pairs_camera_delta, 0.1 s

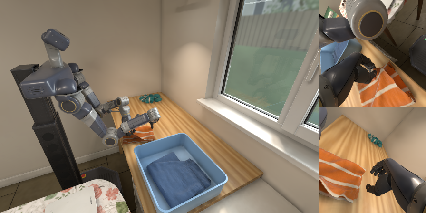R -56 134 1096, -1 77 64, -4 -64 77, 38, tips 15 20 124, 21 73 126, 4 73 125, -12 74 122, -27 75 109. L -226 194 1057, 8 74 67, -21 -65 73, 0, tips 17 -45 121, 21 -57 125, 5 -57 125, -13 -51 121, -27 -52 109. Base. Camera 1542, 0 -89 -46

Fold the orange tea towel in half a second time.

R: position x=+2 y=+2 z=-7 rotation rx=-0.5 ry=+1.7 rz=+1.0 grip=+1 thumb thumb_x=+0 thumb_y=+0 thumb_z=+0 index index_x=+0 index_y=+1 index_z=+0 middle middle_x=+0 middle_y=+0 middle_z=+0 ring ring_x=+0 ring_y=+0 ring_z=+0 little little_x=+0 little_y=+0 little_z=+0 | L: position x=-3 y=+5 z=+1 rotation rx=+1.0 ry=+5.6 rz=+0.2 thumb thumb_x=+1 thumb_y=-20 thumb_z=-10 index index_x=-2 index_y=+15 index_z=-7 middle middle_x=+0 middle_y=+8 middle_z=-4 ring ring_x=+0 ring_y=-1 ring_z=+0 little little_x=+0 little_y=+0 little_z=+0 | base forward=+0 left=+0 turn_left=+0.0
